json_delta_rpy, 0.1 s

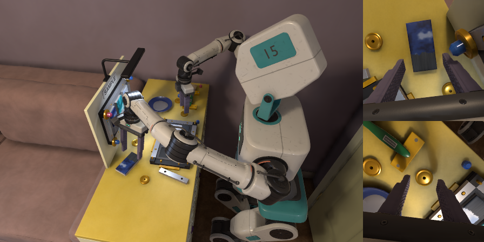R 425 -260 49, 1 0 -100, -53 85 0, 53. L 592 83 54, 8 23 -97, 94 -34 0, 75. Base. Camera 241 694 884, 15 -71 -69, -98 -20 0

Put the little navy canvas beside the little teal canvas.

{"left": {"position": {"x": 0.1, "y": 1.2, "z": -11.2}}}
